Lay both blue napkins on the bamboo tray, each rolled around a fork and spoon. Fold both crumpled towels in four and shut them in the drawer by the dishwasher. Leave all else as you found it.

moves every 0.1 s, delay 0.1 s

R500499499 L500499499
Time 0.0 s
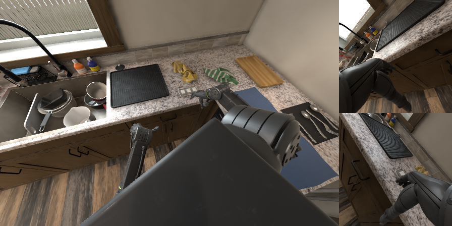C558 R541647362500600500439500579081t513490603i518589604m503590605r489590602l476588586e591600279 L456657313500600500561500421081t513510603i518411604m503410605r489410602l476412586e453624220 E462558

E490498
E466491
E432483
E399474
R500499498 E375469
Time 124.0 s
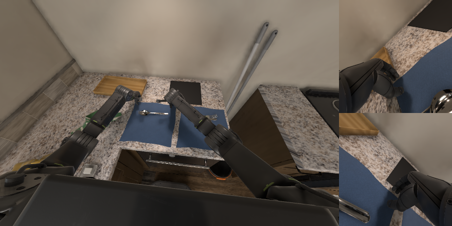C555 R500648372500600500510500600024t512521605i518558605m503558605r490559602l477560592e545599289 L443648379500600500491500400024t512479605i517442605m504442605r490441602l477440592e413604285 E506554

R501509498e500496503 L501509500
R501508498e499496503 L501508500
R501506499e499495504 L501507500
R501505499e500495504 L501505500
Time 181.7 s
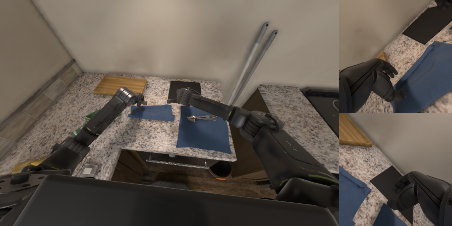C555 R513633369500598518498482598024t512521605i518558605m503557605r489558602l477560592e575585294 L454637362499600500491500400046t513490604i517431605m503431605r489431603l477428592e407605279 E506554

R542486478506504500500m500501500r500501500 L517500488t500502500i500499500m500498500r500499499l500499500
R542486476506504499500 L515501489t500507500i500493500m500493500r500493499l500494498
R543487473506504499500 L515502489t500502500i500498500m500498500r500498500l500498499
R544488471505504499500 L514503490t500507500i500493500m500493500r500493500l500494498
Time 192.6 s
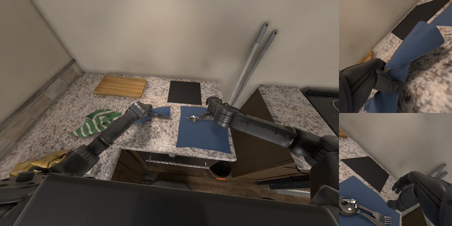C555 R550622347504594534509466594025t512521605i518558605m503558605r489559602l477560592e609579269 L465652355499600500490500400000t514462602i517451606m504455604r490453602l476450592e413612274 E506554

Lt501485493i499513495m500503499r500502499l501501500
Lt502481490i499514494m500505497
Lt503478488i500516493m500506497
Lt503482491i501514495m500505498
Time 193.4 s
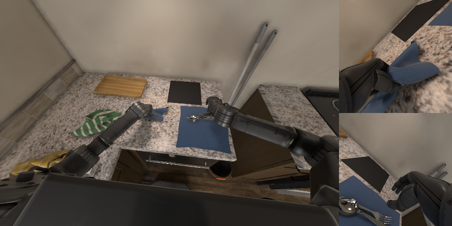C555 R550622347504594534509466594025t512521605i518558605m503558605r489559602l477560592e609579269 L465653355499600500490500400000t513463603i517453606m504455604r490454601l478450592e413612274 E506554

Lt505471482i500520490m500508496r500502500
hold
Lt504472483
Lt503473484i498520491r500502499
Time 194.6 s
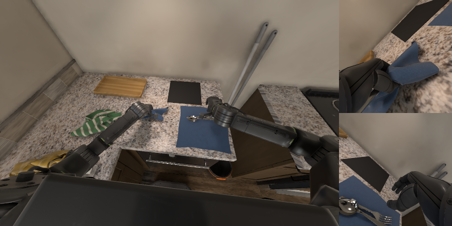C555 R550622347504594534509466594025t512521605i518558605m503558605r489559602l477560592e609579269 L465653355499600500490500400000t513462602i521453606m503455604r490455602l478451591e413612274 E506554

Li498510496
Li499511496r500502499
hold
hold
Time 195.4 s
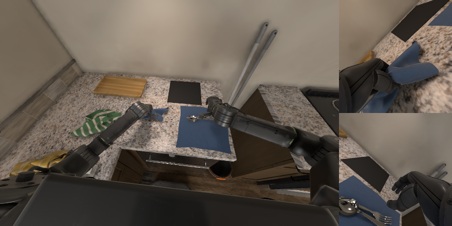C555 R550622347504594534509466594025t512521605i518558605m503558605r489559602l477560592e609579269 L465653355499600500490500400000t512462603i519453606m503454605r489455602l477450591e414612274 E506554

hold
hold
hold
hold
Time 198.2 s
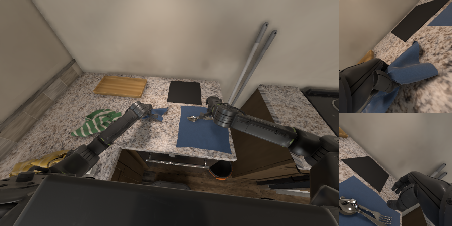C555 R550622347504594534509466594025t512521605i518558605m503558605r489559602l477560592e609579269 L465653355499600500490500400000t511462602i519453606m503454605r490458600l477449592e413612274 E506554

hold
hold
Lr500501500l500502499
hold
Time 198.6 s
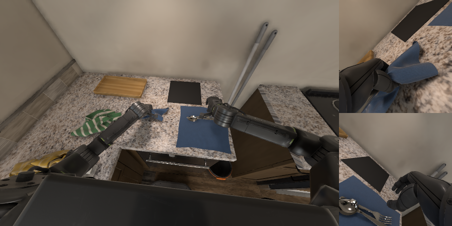C555 R550622347504594534509466594025t512521605i518558605m503558605r489559602l477560592e609579269 L465653355499600500490500400000t511462602i519453606m503454605r490458601l477450592e413612274 E506554

hold
Lr500502499
hold
hold
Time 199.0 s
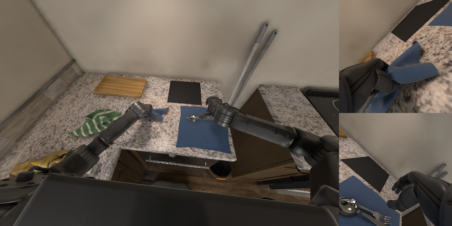C555 R550622347504594534509466594025t512521605i518558605m503558605r489559602l477560592e609579269 L465653355499600500490500400000t512462602i519453606m503454605r490459601l478451591e413612274 E506554

hold
Lt505474485i497519491m501509496r500501500
Lt504478488i498517492m501508496l500500501
Lt503485493i498513495m501506497r500499501
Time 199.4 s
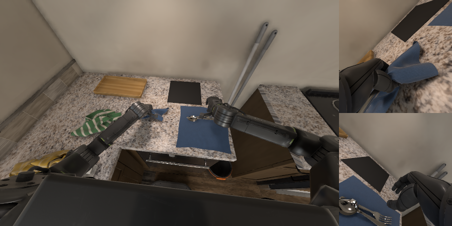C555 R550622347504594534509466594025t512521605i518558605m503558605r489559602l477560592e609579269 L465653355499600500490500400000t512462603i520453606m503454605r490459601l477451591e413612274 E506554

Lt503488495i498511496m500505498
Ll500501500
Lr500501500
hold
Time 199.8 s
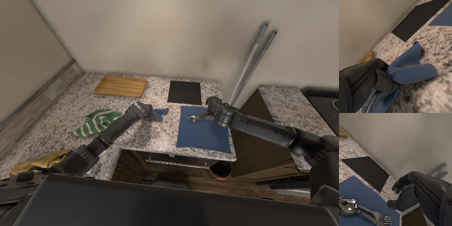C555 R550622347504594534509466594025t512521605i518558605m503558605r489559602l477560592e609579269 L465653355499600500490500400000t511462603i518453606m503454606r490458602l477451592e414612274 E506554

Ll500501500
hold
hold
Ll500501499
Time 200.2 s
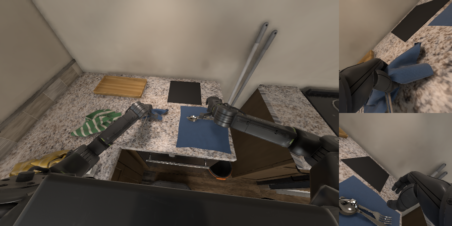C555 R550622347504594534509466594025t512521605i518558605m503558605r489559602l477560592e609579269 L465653355499600500491500400000t511462603i518453606m503454606r489458602l477452592e414612274 E506554

hold
hold
hold
Ll500499500
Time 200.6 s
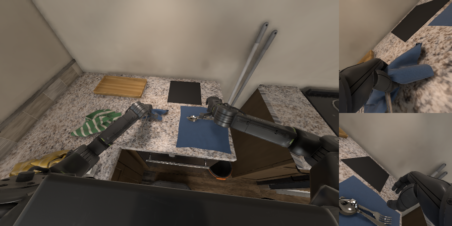C555 R550622347504594534509466594025t512521605i518558605m503558605r489559602l477560592e609579269 L465653355499600500490500400000t511462603i518453606m503454606r489458602l477452591e414612274 E506554

hold
hold
hold
hold
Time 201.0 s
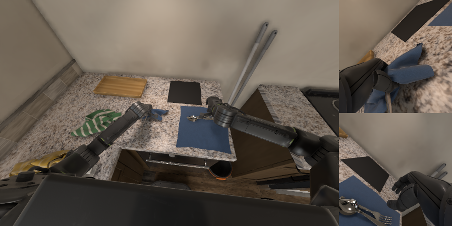C555 R550622347504594534509466594025t512521605i518558605m503558605r489559602l477560592e609579269 L465653355499600500490500400000t511462603i518453606m503454606r489458602l477451591e414612274 E506554

hold
hold
hold
hold
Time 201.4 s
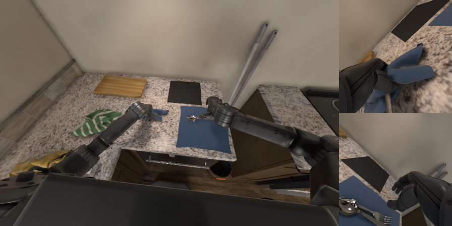C555 R550622347504594534509466594025t512521605i518558605m503558605r489559602l477560592e609579269 L465653355499600500490500400000t511462603i518453606m503454606r489458602l477451591e414612274 E506554

hold
hold
hold
hold
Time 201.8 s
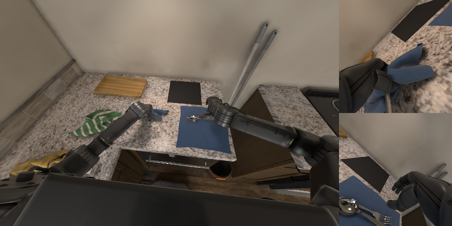C555 R550622347504594534509466594025t512521605i518558605m503558605r489559602l477560592e609579269 L465653355499600500490500400000t511462603i518453606m503454606r489458602l477451591e414612274 E506554

hold
hold
hold
hold
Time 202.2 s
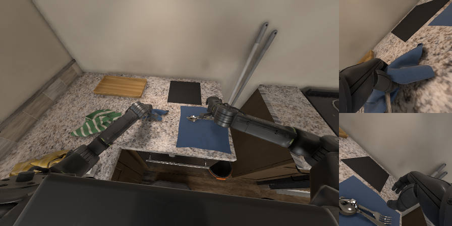C555 R550622347504594534509466594025t512521605i518558605m503558605r489559602l477560592e609579269 L465653355499600500490500400000t511462603i518453606m503454606r489458602l477451591e414612274 E506554

hold
hold
hold
hold
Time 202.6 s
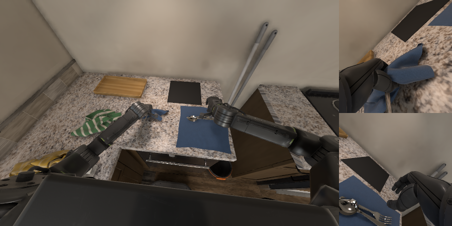C555 R550622347504594534509466594025t512521605i518558605m503558605r489559602l477560592e609579269 L465653355499600500490500400000t511462603i518453606m503454606r489458602l477451591e414612274 E506554

hold
hold
hold
hold
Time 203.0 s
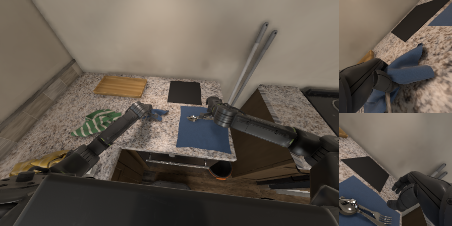C555 R550622347504594534509466594025t512521605i518558605m503558605r489559602l477560592e609579269 L465653355499600500490500400000t511462603i518453606m503454606r489458602l477451591e414612274 E506554

hold
hold
hold
hold
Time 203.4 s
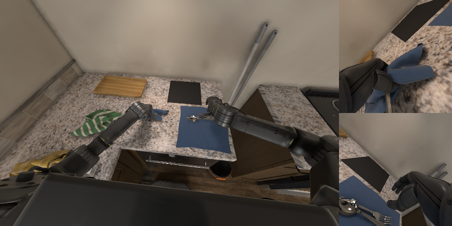C555 R550622347504594534509466594025t512521605i518558605m503558605r489559602l477560592e609579269 L465653355499600500490500400000t511462603i518453606m503454606r489458602l477451591e414612274 E506554

hold
hold
hold
hold
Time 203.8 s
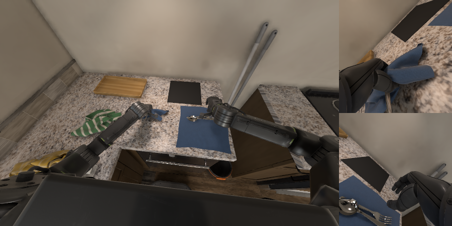C555 R550622347504594534509466594025t512521605i518558605m503558605r489559602l477560592e609579269 L465653355499600500490500400000t511462603i518453606m503454606r489458602l477451591e414612274 E506554

hold
hold
hold
hold
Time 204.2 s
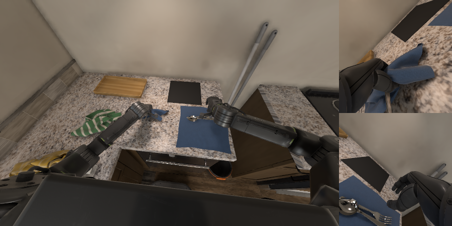C555 R550622347504594534509466594025t512521605i518558605m503558605r489559602l477560592e609579269 L465653355499600500490500400000t511462603i518453606m503454606r489458602l477451591e414612274 E506554

hold
hold
hold
hold
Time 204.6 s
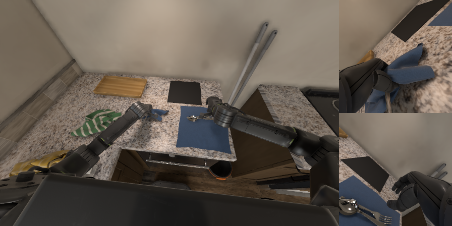C555 R550622347504594534509466594025t512521605i518558605m503558605r489559602l477560592e609579269 L465653355499600500490500400000t511462603i518453606m503454606r489458602l477451591e414612274 E506554

hold
hold
hold
hold
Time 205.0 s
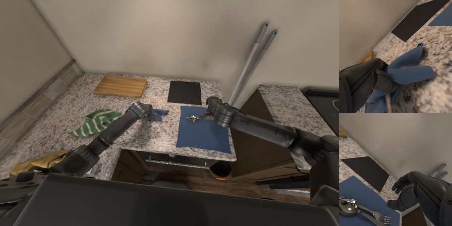C555 R550622347504594534509466594025t512521605i518558605m503558605r489559602l477560592e609579269 L465653355499600500490500400000t511462603i518453606m503454606r489458602l477451591e414612274 E506554

hold
hold
hold
hold
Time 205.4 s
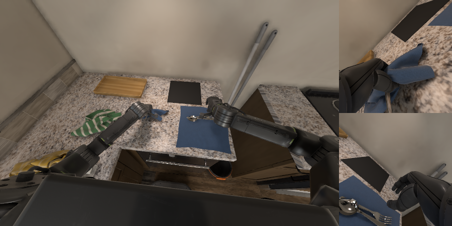C555 R550622347504594534509466594025t512521605i518558605m503558605r489559602l477560592e609579269 L465653355499600500490500400000t511462603i518453606m503454606r489458602l477451591e414612274 E506554

hold
hold
hold
hold
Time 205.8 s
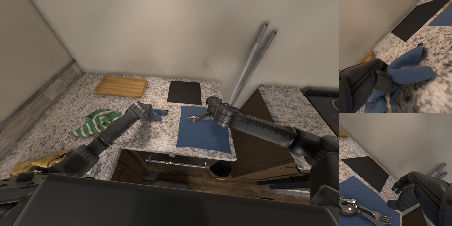C555 R550622347504594534509466594025t512521605i518558605m503558605r489559602l477560592e609579269 L465653355499600500490500400000t511462603i518453606m503454606r489458602l477451591e414612274 E506554

hold
hold
hold
hold
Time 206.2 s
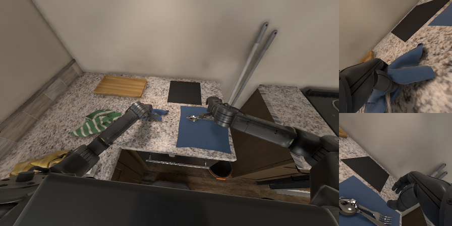C555 R550622347504594534509466594025t512521605i518558605m503558605r489559602l477560592e609579269 L465653355499600500490500400000t511462603i518453606m503454606r489458602l477451591e414612274 E506554

hold
hold
hold
hold
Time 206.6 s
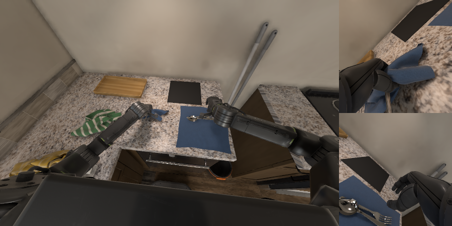C555 R550622347504594534509466594025t512521605i518558605m503558605r489559602l477560592e609579269 L465653355499600500490500400000t511462603i518453606m503454606r489458602l477451591e414612274 E506554

hold
hold
hold
hold
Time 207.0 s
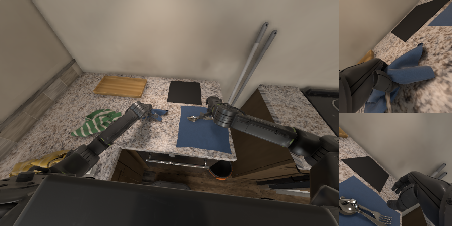C555 R550622347504594534509466594025t512521605i518558605m503558605r489559602l477560592e609579269 L465653355499600500490500400000t511462603i518453606m503454606r489458602l477451591e414612274 E506554

hold
hold
hold
hold
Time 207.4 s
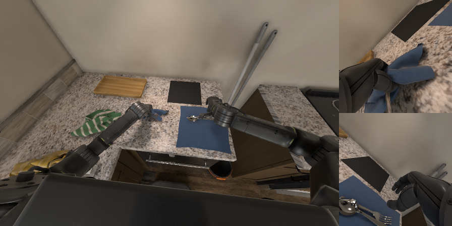C555 R550622347504594534509466594025t512521605i518558605m503558605r489559602l477560592e609579269 L465653355499600500490500400000t511462603i518453606m503454606r489458602l477451591e414612274 E506554

hold
hold
hold
hold
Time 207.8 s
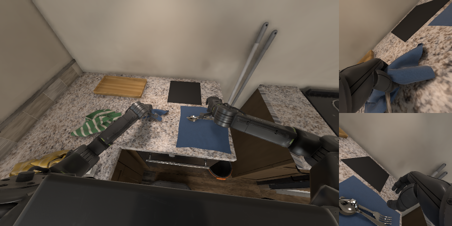C555 R550622347504594534509466594025t512521605i518558605m503558605r489559602l477560592e609579269 L465653355499600500490500400000t511462603i518453606m503454606r489458602l477451591e414612274 E506554

hold
hold
hold
hold
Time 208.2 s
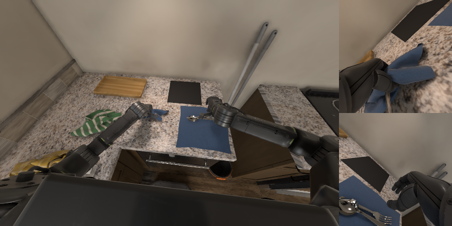C555 R550622347504594534509466594025t512521605i518558605m503558605r489559602l477560592e609579269 L465653355499600500490500400000t511462603i518453606m503454606r489458602l477451591e414612274 E506554

hold
hold
hold
hold
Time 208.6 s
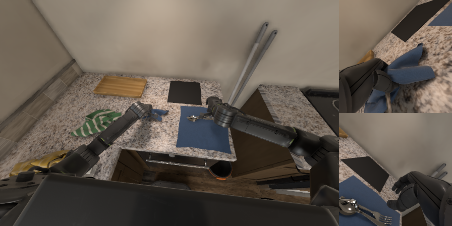C555 R550622347504594534509466594025t512521605i518558605m503558605r489559602l477560592e609579269 L465653355499600500490500400000t511462603i518453606m503454606r489458602l477451591e414612274 E506554

hold
hold
hold
hold
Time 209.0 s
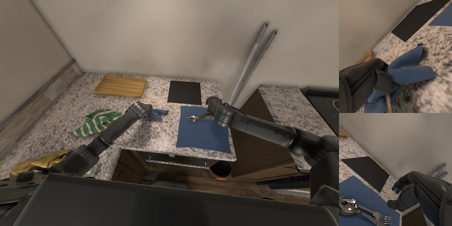C555 R550622347504594534509466594025t512521605i518558605m503558605r489559602l477560592e609579269 L465653355499600500490500400000t511462603i518453606m503454606r489458602l477451591e414612274 E506554

hold
hold
hold
hold
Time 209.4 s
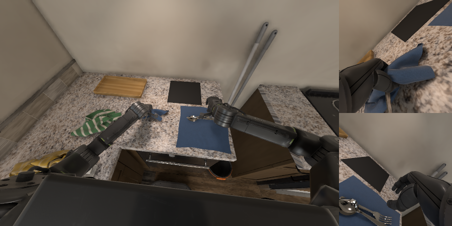C555 R550622347504594534509466594025t512521605i518558605m503558605r489559602l477560592e609579269 L465653355499600500490500400000t511462603i518453606m503454606r489458602l477451591e414612274 E506554

hold
hold
hold
hold
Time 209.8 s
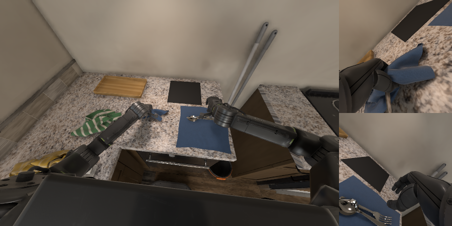C555 R550622347504594534509466594025t512521605i518558605m503558605r489559602l477560592e609579269 L465653355499600500490500400000t511462603i518453606m503454606r489458602l477451591e414612274 E506554

hold
hold
hold
hold
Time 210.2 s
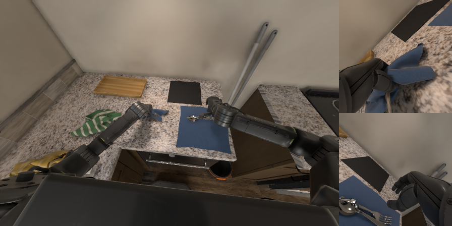C555 R550622347504594534509466594025t512521605i518558605m503558605r489559602l477560592e609579269 L465653355499600500490500400000t511462603i518453606m503454606r489458602l477451591e414612274 E506554

hold
hold
hold
hold
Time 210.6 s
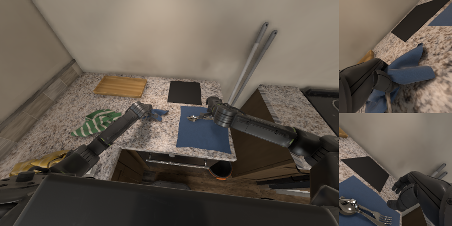C555 R550622347504594534509466594025t512521605i518558605m503558605r489559602l477560592e609579269 L465653355499600500490500400000t511462603i518453606m503454606r489458602l477451591e414612274 E506554

hold
hold
hold
hold
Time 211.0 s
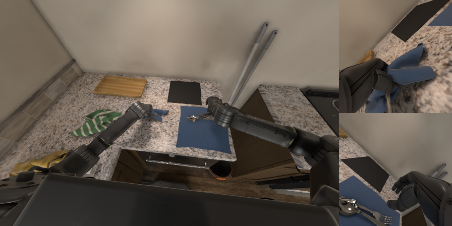C555 R550622347504594534509466594025t512521605i518558605m503558605r489559602l477560592e609579269 L465653355499600500490500400000t511462603i518453606m503454606r489458602l477451591e414612274 E506554

hold
hold
hold
hold
